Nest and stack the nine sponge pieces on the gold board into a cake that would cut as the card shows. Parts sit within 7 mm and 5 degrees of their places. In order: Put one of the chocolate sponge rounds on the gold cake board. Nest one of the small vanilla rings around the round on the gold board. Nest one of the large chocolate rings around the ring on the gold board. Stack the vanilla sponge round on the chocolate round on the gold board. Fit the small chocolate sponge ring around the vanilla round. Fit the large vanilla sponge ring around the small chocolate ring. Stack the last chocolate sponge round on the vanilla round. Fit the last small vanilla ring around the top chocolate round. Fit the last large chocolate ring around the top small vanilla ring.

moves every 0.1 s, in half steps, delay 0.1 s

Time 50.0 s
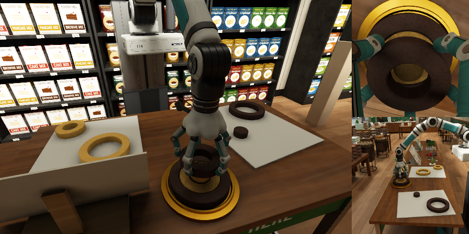C529 R517583339500600501596500471110t500434647i557481646m536549647r463550647l442480646e489455413

hold
hold
R500504498r504497499
R501512496
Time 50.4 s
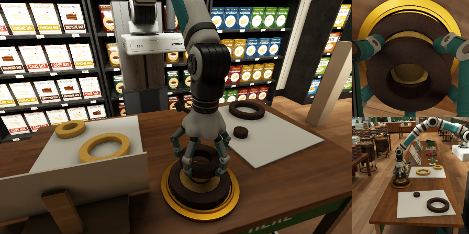C529 R517583339500600500596500471110t500434647i557481646m536549647r463550647l442480646e489455413

R500516500i497501500
R500516502t500500499
R498518502i498501500m497498500r503498500
R498522502l502501500
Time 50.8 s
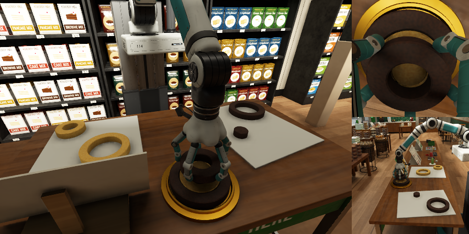C529 R517587339500600500596500471110t500434647i557480646m537549647r464549646l442480646e490458412

R498522502i499501500m497499500r502499500l501501500
R498518502t500500501m498499500
R498514502t500499501
R498508502i498502500m498498500r502498500l502502500
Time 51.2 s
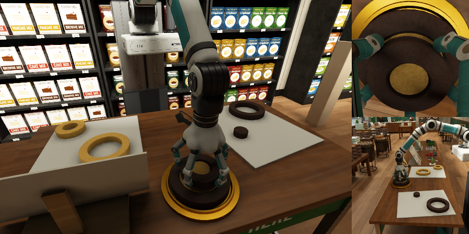C529 R517592339500600500596500471110t500433647i558480647m536549647r463550646l441480646e490462411

R498502502t500501500i496502500m497497500r503496500l504502500
Rt500505499i502500500m500502500r500501500l500501500
R498498502
Rt500504500l499501500
Rl500501500
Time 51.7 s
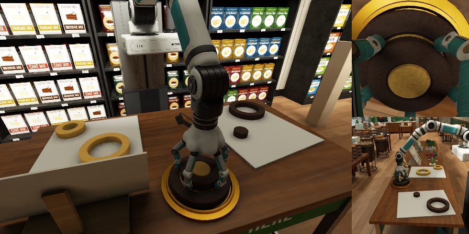C529 R517593339500600500596500471111t500436646i559481647m537551647r463551646l441480646e490463411

Rt500503500
R498498502t500499500i503499500m501502500r499501500l498500500
Rt500495500i507498500m504506500r497505500l494498500
R498500502t500490500i510497500m506509500r494508500l490496500
R498498502t500489500i510497500m506509500r493509500l489496500
R498496502t500489500i510497500m506508500r494508500l490496500
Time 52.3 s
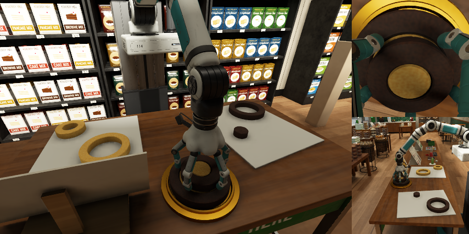C529 R517593339500600500596500471123t500431647i566478647m541557647r460556647l434479647e490463411

R498490502t500490500i510497500m506507500r494508500l491497500
R498480502t500489500i510497500m506508500r494508500l490497500
R498464502t500492501i510497500m506508500r494509500l490497500
R493456515t500491499i510497498m506508498r494508498l490497498
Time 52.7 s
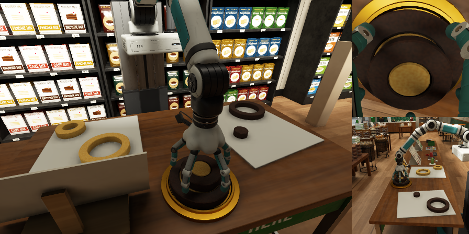C529 R517591339500600500596500471150t500417647i579474647m549567647r451567647l421474647e490461411

R481462545t500489496i509497496m506508496r494508496l491497496
R466474573t500488493i510497494m506509494r494508494l490497494
R452482582t500487492i511496493m507509493r493509493l489496493
R439488582t500489492i511496492m507510492r493510492l489496492
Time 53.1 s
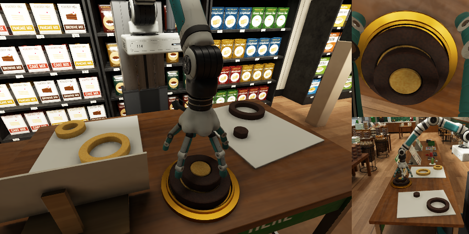C529 R513584347500600500596500471158t500403643i591471643m556577643r444577643l409471643e488449416

R430492576t500489492i511496492m507510492r493510492l489496492
R422494565t500490491i512496492m508510492r492510492l488496492
R413496553t500492492i510497493m506509493r493509493l490497493
R405498541t500495495
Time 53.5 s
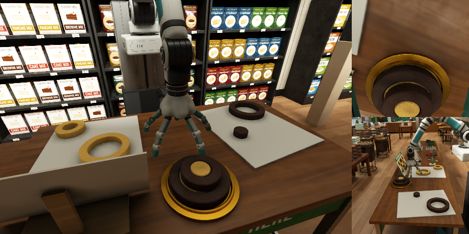C529 R499582364500600499596500471158t500389633i605466634m565590634r435589634l395466634e481437422

R401498530
R398500521
R397502515
R398502509
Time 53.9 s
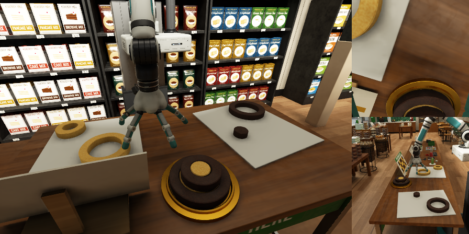C529 R477582371500600500596500471158t500384628i611464630m568595630r431595629l390464630e470432423

R399504507
R397508505
R397510507
R405512508
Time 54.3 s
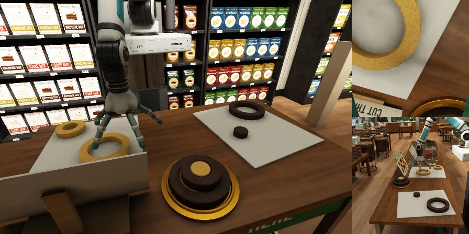C529 R455583372501600500596500471158t500384628i611464630m568595630r431595629l390464630e457432422

R421516509
R439518511
R462518509
R483516505
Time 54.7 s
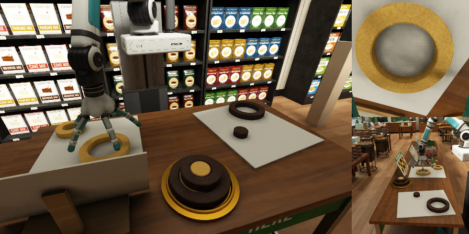C529 R437587374501600500596500471158t500384628i611464630m568595630r431595629l390464630e446435422

R493508503
hold
hold
hold
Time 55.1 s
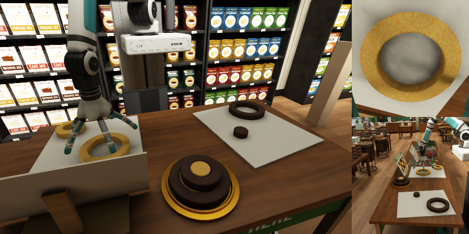C529 R434589375500600500596500471158t500384628i611464630m568595630r431595629l390464630e444436421

hold
hold
R502498500
hold
R502498502
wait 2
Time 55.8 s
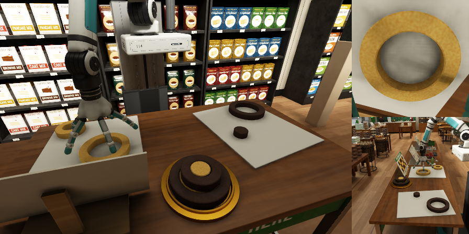C529 R434589375500600500596500471158t500384628i611464630m568595630r431595629l390464630e445436421

R500520502t500501501i499500501l501500501
R500540502t500505504i495501503m498496502r503497502l505502503
R500546502t500508507i492503505m496493505r505493505l508503505
R500542502t500510509i490504507m494491507r506491507l510503507
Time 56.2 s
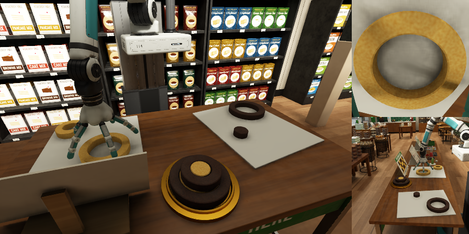C529 R434595375500600500596500471158t500387630i608465632m567592631r433593631l393465632e444440418

R500530502t500511508i490504507m494491507r506491507l510503507
R499516504t500511508i490503507m494491507r507491508l510503507
R500506502t500511507i490503507m494492506r506492506l510503507
R500502502t500510506i490503506m494492506r506492506
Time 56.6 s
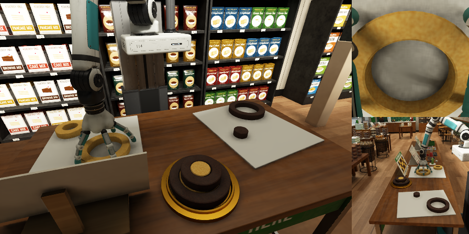C529 R434601375500600500596500471158t500401641i596469640m560582639r440582640l405469641e443445415

Rt500502501i495501503m497497503r503496503l505502503
R500500502t500496498i495501503m498497503r502497503l502501501
Rt500498499i498500501m499499501r501499501l504501502
Rt500503501i493502503m496495503r504494503l509503504
Rt500505502i491503503m495494503r505493503l510503504
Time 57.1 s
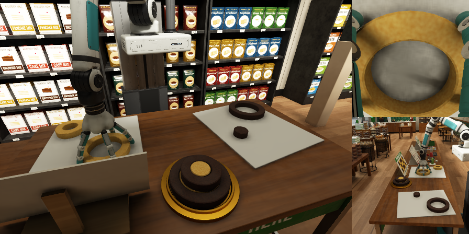C529 R434602374500600500596500471158t500404643i590471644m556577644r444577644l410471644e443446415

Ri492503503l510503504
hold
R502492502m496495502
R504480501l508503503
R515462499
R529450497l506503503
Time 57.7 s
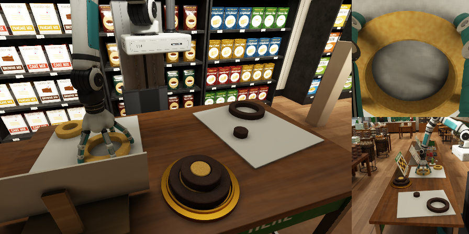C529 R435600374500600500596500471158t500406644i588471645m555576644r445576644l412471645e444444415

R554444494
R577446490
R593454493
R601462495i495501502l505503502
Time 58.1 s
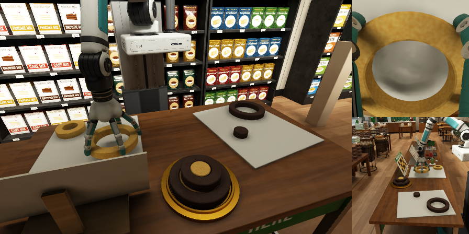C529 R446589373500600500596500471158t500406644i587472645m555575644r445576644l413471645e452436420

R605470494
R607476492i496501502
R606480490
R607484486l504502501
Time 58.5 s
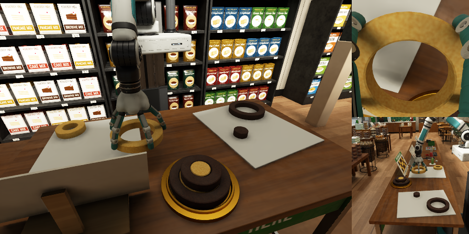C529 R469582371499600500596501471158t500406644i587471645m555575644r445576644l413472646e466432423

R605486475l503502501
R602490467t500503501
R596494455
R589498442
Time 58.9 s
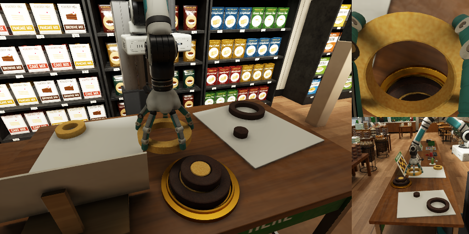C529 R493580365499600500596501471158t500406644i587471646m555575644r445576644l413472645e478434423

R579500430
R566502421
R549506424
R534508437
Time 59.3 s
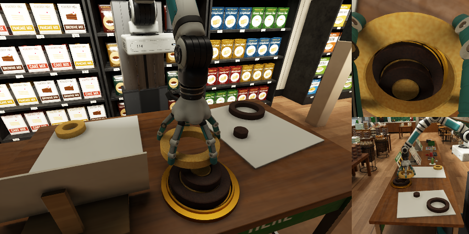C529 R511580350499600501596501471158t500406644i587471646m555575644r445576644l413472645e487445418

R518510457
R507510475
R500504490
R498498498
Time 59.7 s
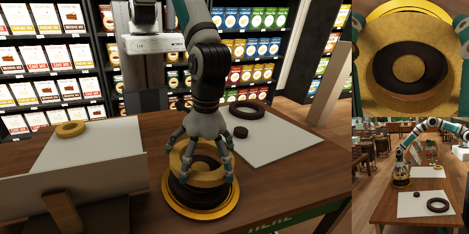C529 R517583339499600501596501471158t500406644i587471646m555575644r445576644l413472645e489456413

hold
hold
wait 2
R496496499
Ri497501501l504501502
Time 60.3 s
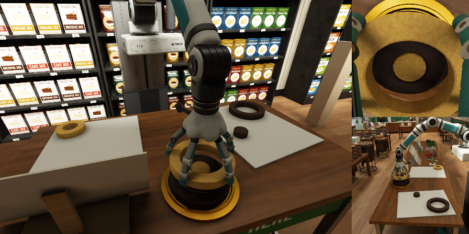C529 R517583339500600500596500471158t500406644i587471645m555575644r445576644l413472645e489456413

hold
hold
R497504504
R497512506
R497516504
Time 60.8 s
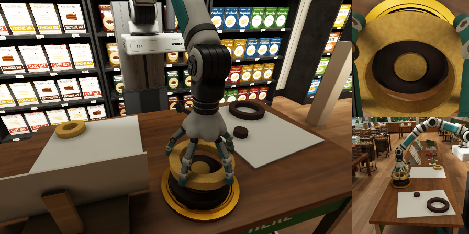C529 R517584339500600500596500471158t500406644i588471645m555575644r445576644l412471645e489456413

R498516502
R498518502
R498520502
R497524504
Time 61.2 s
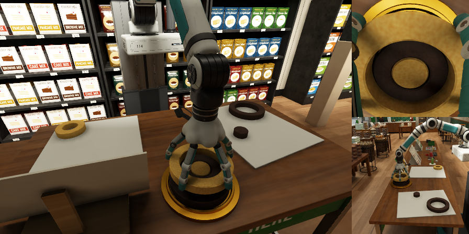C529 R517588339500600500596500471158t500406644i588471645m555575644r445576644l412471645e489459412

R497528504
R498524502
R498514502
hold
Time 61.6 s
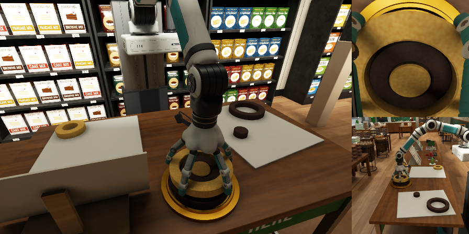C529 R517593339500600500596500471158t500405643i588471645m555575644r445576644l412471645e490463411

R495498503
hold
Rm496495503r504494503l504502502
hold
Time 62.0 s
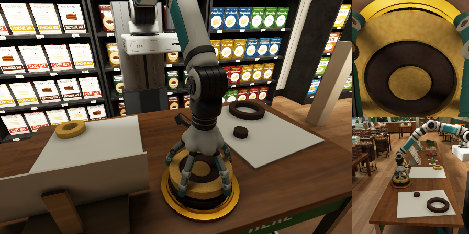C529 R517593339500600500596500471158t500406644i588471645m555575644r445576644l412471645e490463411

hold
R498502502
R498504502
R498506502t500504502m497496502l505503502
hold
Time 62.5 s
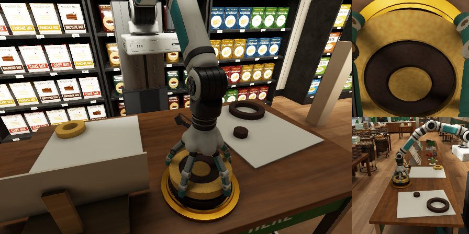C529 R517594339500600500596500471158t500405643i589470644m555575644r444576644l411471645e490463411

hold
R498502502
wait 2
R498502502t500503501i496502502m498497502r503496502l504502502
Rt500501501i499501501m499499501r501499501l501501501
Rt500499500i501500500m500500499r500501500l499500500
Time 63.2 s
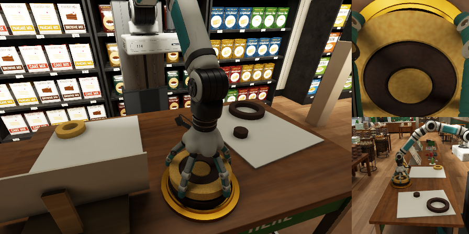C529 R516595339499600500596501471158t500405644i589470644m555575644r445575644l411471644e490464410

R498498502
R498490502t500499499i500500499m500501499r500500499l500500499
R498480502t500499499i501500499m501501500r499500499l500500499
R498462500t500497497i503499497m502503498r498502497l497499497
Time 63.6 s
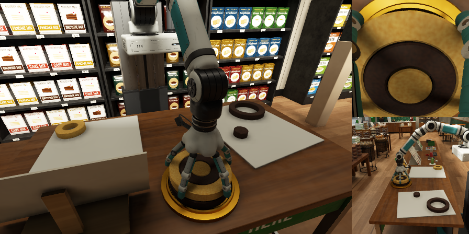C529 R517594339499600500596501471158t500404643i590470644m556576643r444577643l409470644e490463411

R498450500t500493495i507498495m504506495r495506495l493498495
R498460502t500494496m504505496r496506496
R498476502i505499497m503504497
R498488502
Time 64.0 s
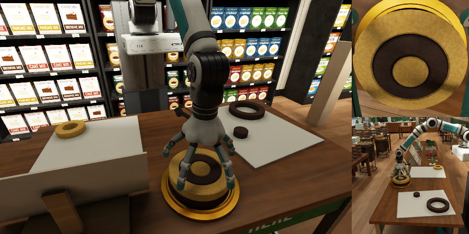C529 R517586339500600500596500471158t500398639i595469640m559581640r440581639l404469639e489457412

hold
hold
hold
R503492505t500504503i498501502m499499502r502498502l502501502
R508486512t500507505i495502504m497496504r504495504l505502504
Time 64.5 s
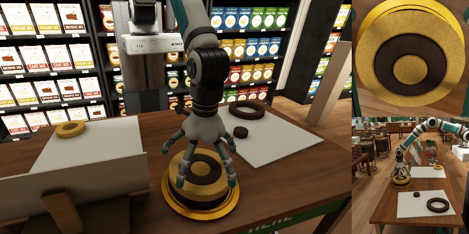C529 R517585339500600500596500471158t500397638i597468639m560583639r439583639l402468638e489457413

R517484526t500510506i492503506m495493506r506493506l508503506
R527484538t500510506i490503506m493491506r507491506l510503506
R541486553t500509504i489503505m493491505r506491505l511503505
R549488564t500507502i488504503m493491503r506491503l511503503
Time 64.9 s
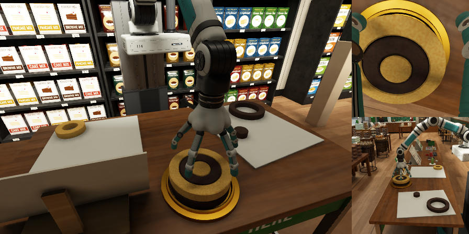C529 R522582345500600500596500471158t500408645i589471645m555575645r446575645l411471645e491452416

R556492572t500506500i490503501m494492501r506492501l509503501
R559494574t500504500i491503500m494492500r506492500l509503500
R559496574t500504500i492503500m494492500r506492500l509503500
R559498576t500505500i491503500m494492500r506492500l509503500
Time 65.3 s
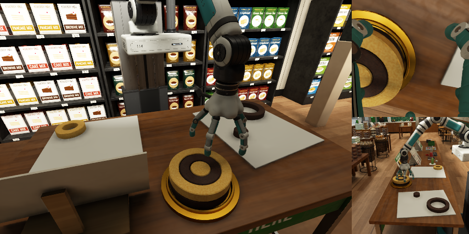C529 R535580361500600500596500471145t500416647i575476647m546564647r454563647l424475647e498446423

R559500576t500508500i490503500m494492500r506492500l510503500
R559502576t500509500i489503500m494491500r506491500l510504500
R557504574t500510500i489503500m494491500r507491500l511504500
R557506574t500509500i489504500m493491500r507491500l511504500
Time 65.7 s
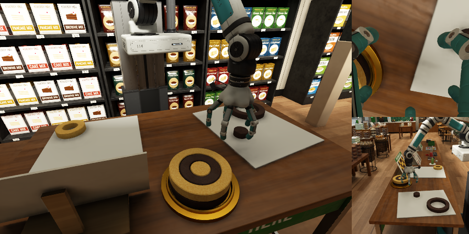C529 R549581378500600500596500471122t500426647i563479647m539554647r461553647l436479647e506442430

R557510574t500509500i496502500m497496500r503497500l505501500
R556514572t500509500i496502500m497496500r502497500l505501500
R547520562t500509500l503501500
R535522550t500499500i495501500m497496500r503496500l504502500
